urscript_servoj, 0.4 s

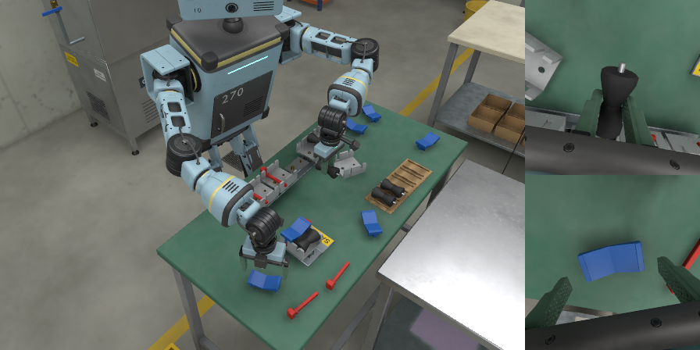R joints 101 30 -100 43 96 -78 -111, 635 -350 76, -1 0 -100, 82 57 -1, 110. L joints 110 19 -103 92 92 -78 80, 481 58 123, 1 1 -100, 14 -99 0, 27. Torso joints 479. Base. Camera 1202 -788 1150, -57 44 -69, 63 77 -3
servoj([1.7609, 0.5174, -1.7440, 0.7574, 1.6724, -1.3648, -1.9429]) # right
rq_move(0) # right
servoj([1.9146, 0.3373, -1.7921, 1.6065, 1.6093, -1.3695, 1.3992]) # left
rq_move(192) # left
set_torso([0.479])
set_base([0.000, 0.000, 0.0000])

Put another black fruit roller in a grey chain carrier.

servoj([1.7580, 0.5157, -1.7443, 0.7533, 1.6726, -1.3639, -1.9450]) # right
servoj([1.9036, 0.1135, -1.7725, 1.6275, 1.6039, -1.3702, 1.6571]) # left
rq_move(206) # left
set_base([0.000, 0.000, -0.0001])
